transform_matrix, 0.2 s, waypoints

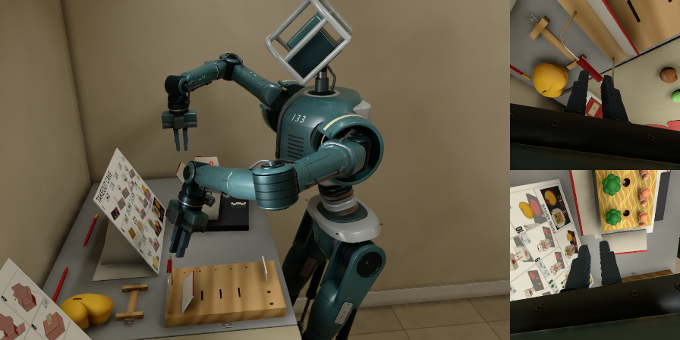R 398 -297 291, 0 0 -100, -98 19 0, 14. L 489 154 172, 35 10 -93, -45 89 -7, 18. Base. Camera 590 1243 836, -26 -89 -38, -96 29 -2
right matrix: -0.189 -0.982 -0.001 0.398 -0.982 0.189 -0.001 -0.297 0.001 0.001 -1.000 0.291; gripper: 0.014
left matrix: -0.821 -0.452 0.349 0.489 -0.446 0.889 0.104 0.154 -0.358 -0.070 -0.931 0.172; gripper: 0.018
base: 0.000 0.000 0.000

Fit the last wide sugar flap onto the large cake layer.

right matrix: -0.189 -0.982 -0.002 0.398 -0.982 0.189 -0.001 -0.297 0.001 0.001 -1.000 0.291
left matrix: -0.900 -0.195 0.389 0.476 -0.160 0.980 0.120 0.153 -0.404 0.046 -0.913 0.168
